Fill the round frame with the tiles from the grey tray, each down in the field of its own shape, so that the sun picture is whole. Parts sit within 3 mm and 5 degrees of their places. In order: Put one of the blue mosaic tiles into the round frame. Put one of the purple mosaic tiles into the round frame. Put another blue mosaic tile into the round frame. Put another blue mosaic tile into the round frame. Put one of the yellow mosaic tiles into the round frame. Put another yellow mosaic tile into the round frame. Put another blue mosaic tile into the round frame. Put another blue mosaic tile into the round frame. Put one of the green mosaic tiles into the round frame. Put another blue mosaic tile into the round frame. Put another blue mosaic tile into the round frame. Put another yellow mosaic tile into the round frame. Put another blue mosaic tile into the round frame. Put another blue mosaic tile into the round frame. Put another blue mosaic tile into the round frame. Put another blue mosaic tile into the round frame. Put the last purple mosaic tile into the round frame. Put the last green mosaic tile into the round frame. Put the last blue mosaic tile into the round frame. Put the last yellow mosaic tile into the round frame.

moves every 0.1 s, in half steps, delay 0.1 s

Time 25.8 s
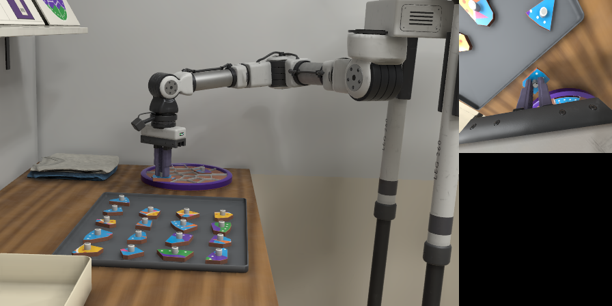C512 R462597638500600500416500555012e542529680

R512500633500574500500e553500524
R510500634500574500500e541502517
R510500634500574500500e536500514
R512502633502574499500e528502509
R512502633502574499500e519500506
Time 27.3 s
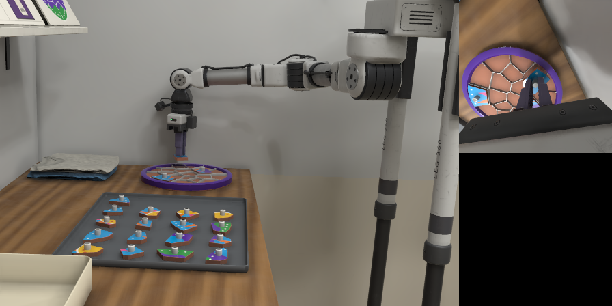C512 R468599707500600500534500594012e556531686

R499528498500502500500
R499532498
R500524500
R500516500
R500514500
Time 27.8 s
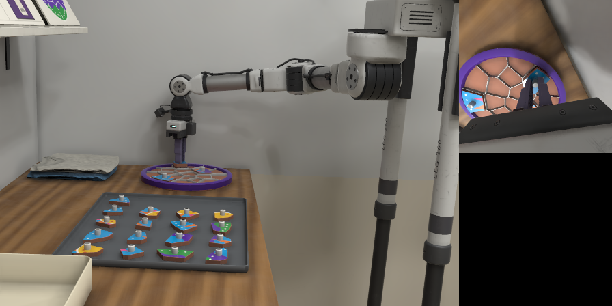C512 R468604707500600500535500594012e555534686

R499510498
hold
R500502500
R500502500
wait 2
R500502500500500500514
hold
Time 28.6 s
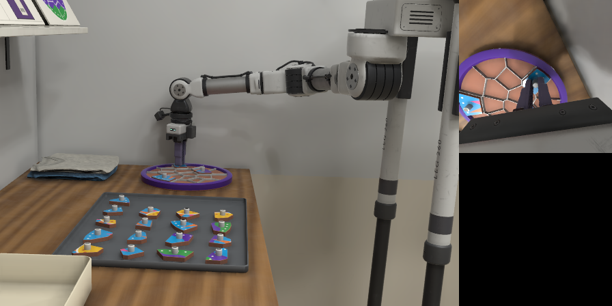C512 R468606707500600500535500594012e555535685

hold
hold
hold
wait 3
R500486500
R499474498
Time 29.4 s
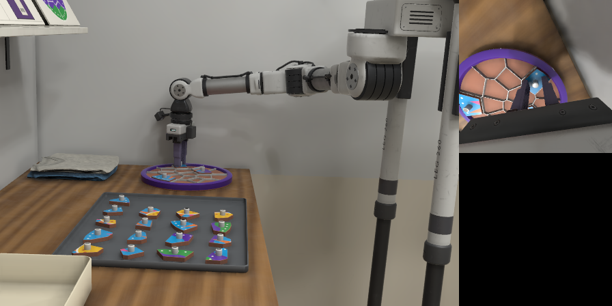C512 R468606707500600500535500594026e555535685

R496466488500502500500
R491470470500508500500e501480502
R482476442500516500500e490478500
R472482415500522500500
R464488389499526498500
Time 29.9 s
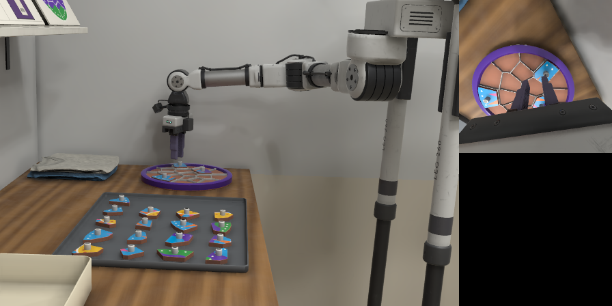C512 R466599699500600501542499591026e555531686

R459494375499530498500
R456498367498534501500e455502480
R458500366498534501500e447498476
R458500366500534500500e446498472
R458502366500534500500e440502466
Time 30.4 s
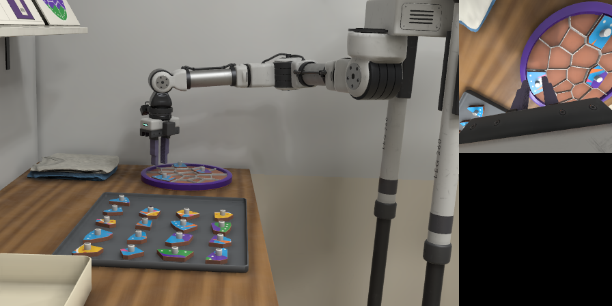C512 R455598667500600500565499576026e545531682

R456500367500534500500e438502460
R457500369498534501500e431502453
R457504369498534501500
R460514372500532500500
R466518388500528500500
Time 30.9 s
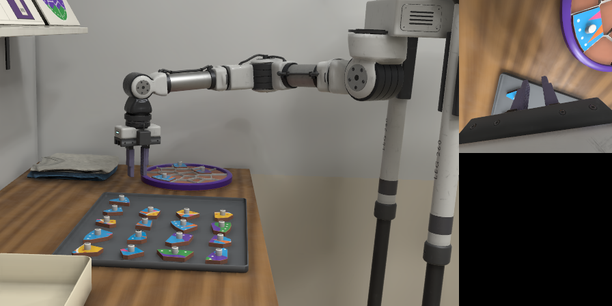C512 R444599633500600501585500553026e528531671

R472520410498522501500e450512449
R482518442498516501500e470504467
R488514465500510500500e482506478
R494508485e493506490
R498502494
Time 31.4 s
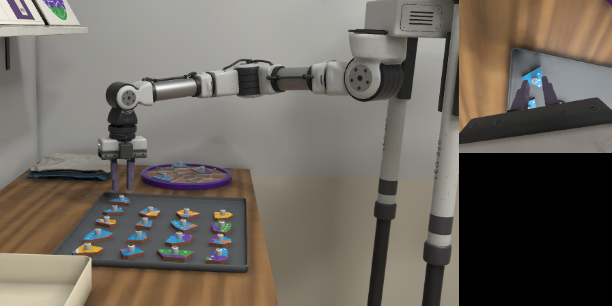C512 R439603615501600501592499539026e517534659

hold
hold
R500516500
R500530500
R501530502
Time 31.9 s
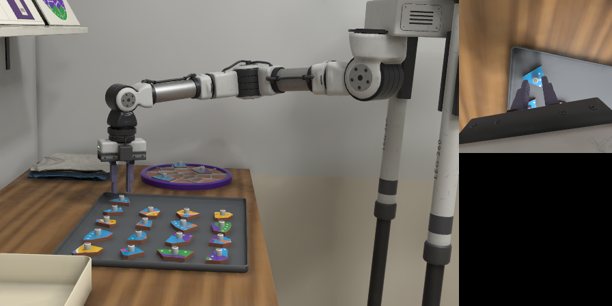C512 R439605615500600501592499539026e517535659

R501520502
hold
R500504500
hold
R500500500500500500474
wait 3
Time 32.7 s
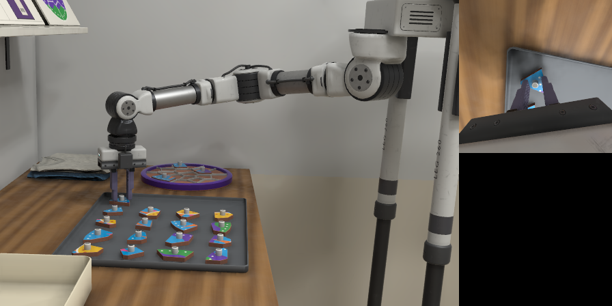C512 R439609615500600501592499539026e517538658

hold
hold
hold
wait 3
R500486500
R501470502
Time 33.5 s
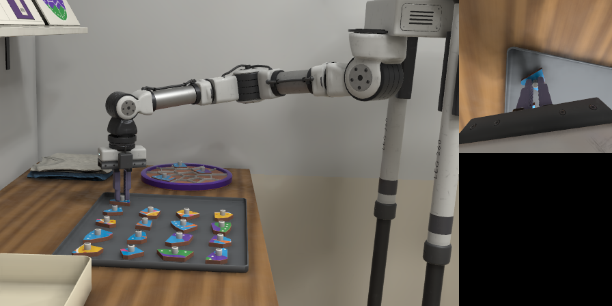C512 R439609615501600501592499539012e517538658

R504458512498496501500e508474514
R511456526500490500500
R522462553500482500500
R531472576500474500500
R541484601499466498500e563486559
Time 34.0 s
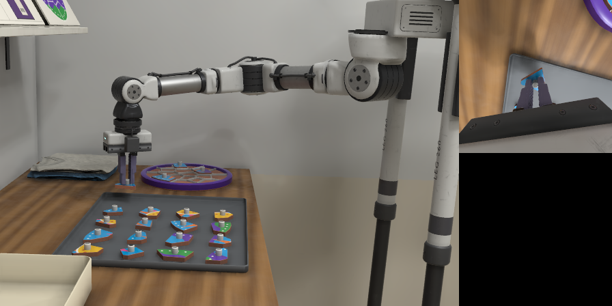C512 R442599623500600501588500547012e520533663

R546492612499462498500
R549498619500460500500
R549500619502458499500e570496549
R549500619502458499500e569494542
R550500617502460499500e571492539
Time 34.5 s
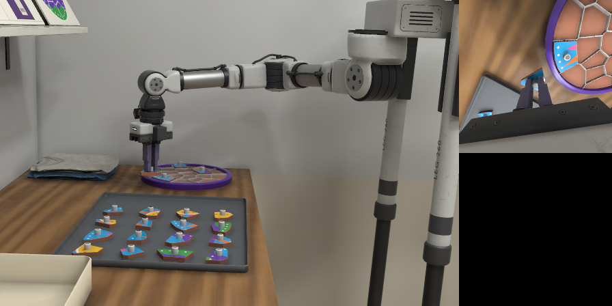C512 R454597652500600500566500575012e538531678

R551500618500460500500e564494533
R548500618500458500500e563496527
R548498618500458500500e558494523
R548500618500458500500e553496519
R549502619502460499500e547500516
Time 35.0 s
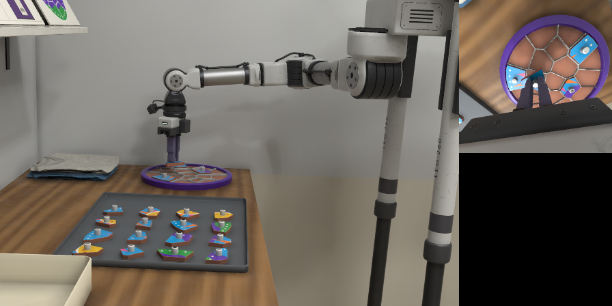C512 R467598682500600500535500593012e555530686

R547502616502460499500e540500511
R543506600501466502500e536502509
R533506579501472502500
R522504553502480499500
R513504532502488499500
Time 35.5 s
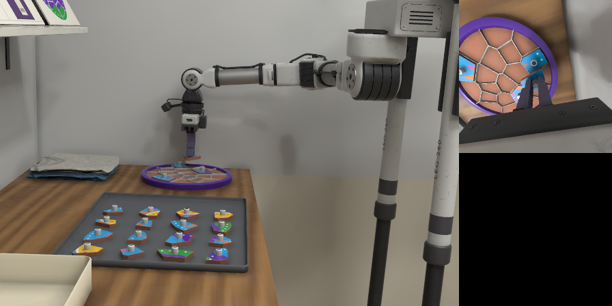C512 R477598707500600500506500600012e565530689

hold
R502502506500498500500
R500500500
hold
hold
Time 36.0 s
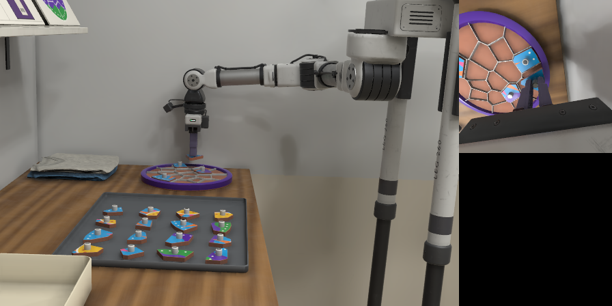C512 R478599710501600500502500600012e565531689

hold
R500514500
R500526500
R499532498
R499526498
R500518500
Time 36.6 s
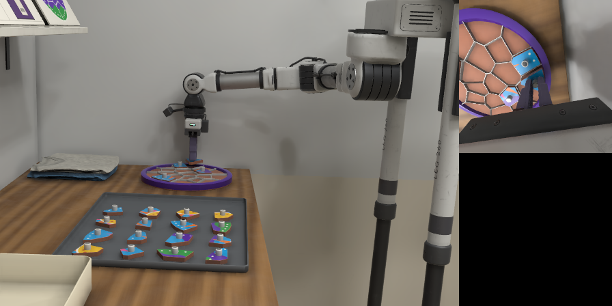C512 R478603710501600500502500600012e565533689

R501514502
R500510500
R500506500
hold
hold
R500502500500500500514
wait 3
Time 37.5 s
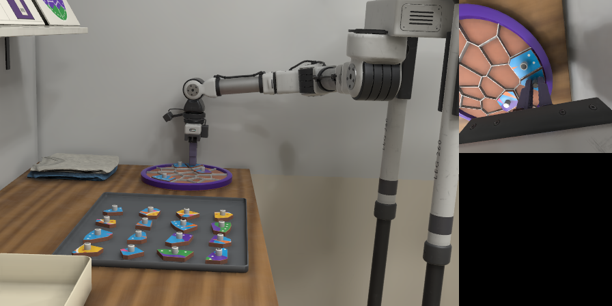C512 R478606710501600500502500600012e565535688

hold
hold
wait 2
R500486500
R500474497e504482502
R502468486500498500500e508478504
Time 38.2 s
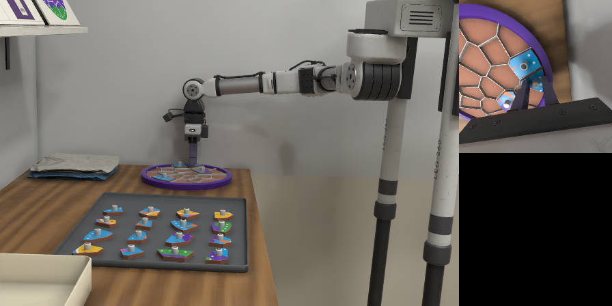C512 R478606710501600500502500600026e565535688

R507470471500494500500e513478505
R512476443500486500500e526482506
R517480415500480500500
R523490389500474500500
R525494378500472500500e525494504
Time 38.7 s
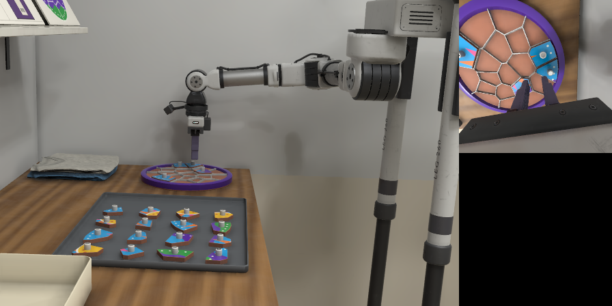C512 R480599699500600500494500600026e569530690

R527498371499470498500e517492503
R528500368499470498500e508496501
R527500367497470500500e500502500
R525500368497470500500e486502498
R525502368499468498500e476500497
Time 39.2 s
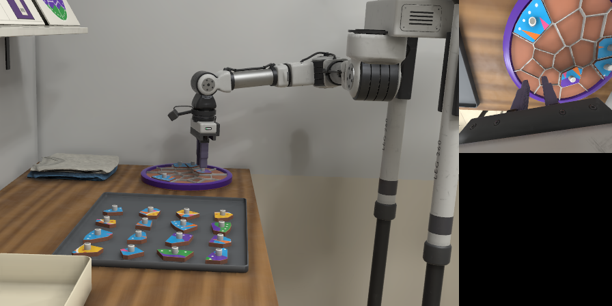C512 R488598663500600500466500594026e573529690

R525502368500468500500
R528500368500470500500
R528500368499470498500
R526500370499470498500e435504484
R525502368497470500500e421502474
